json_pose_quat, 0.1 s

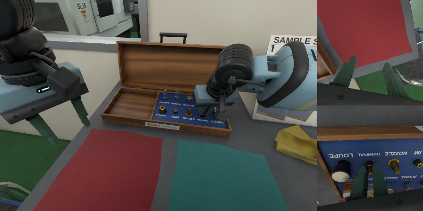R 573 -196 56, 34 -1 -94, 3 100 0, 11. L 436 159 161, 0 0 -100, -67 74 0, 51. Base. Head -5 40. Camera 241 -7 373, 76 -7 -64, -9 -100 0
{"right": {"position": [0.573, -0.196, 0.056], "rotation": [0.172, 0.016, 0.985, -0.003], "gripper": 0.011}, "left": {"position": [0.436, 0.159, 0.161], "rotation": [0.002, 0.357, -0.934, 0.000], "gripper": 0.051}, "base": [0.000, 0.000, 0.000], "head": [-0.087, 0.698]}

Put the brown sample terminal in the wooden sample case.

{"right": {"gripper": 0.022}, "head": [-0.084, 0.697]}
